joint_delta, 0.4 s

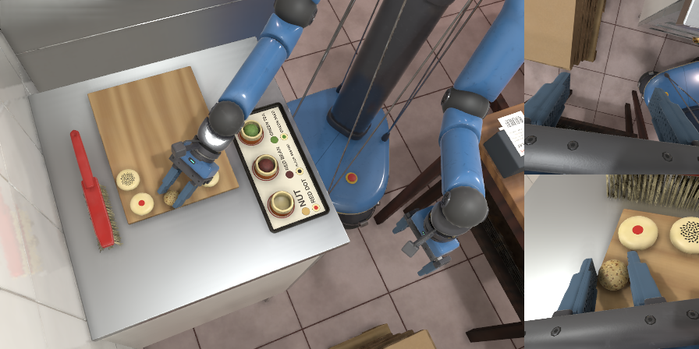R joints -8 19 72 -16 -41 -159, 718 -172 936, 78 -8 -62, -11 -99 0, 38. L joints 16 12 105 0 -109 135, 503 333 981, 12 3 -99, -49 -87 -9, 94. Torso joints 776. Base. Camera 955 122 1986, -36 -14 -92, -58 81 10

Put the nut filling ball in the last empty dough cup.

R495495518498487503495 L500500501500500500500
